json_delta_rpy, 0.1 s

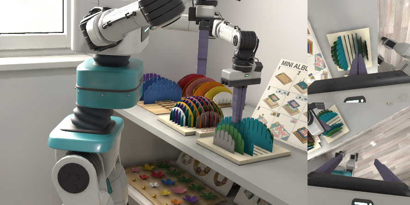R 329 -200 325, 0 0 -100, 0 -100 0, 128. L 454 32 116, -2 4 -100, -80 -60 -1, 1. Base. Camera 333 -1607 573, -9 96 -25, 99 11 4

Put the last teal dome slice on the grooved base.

{"left": {"position": {"x": -1.0, "y": 0.9, "z": -2.2}, "rotation": {"roll": -0.6, "pitch": -0.4, "yaw": 0.0}, "grip": 0.00}}
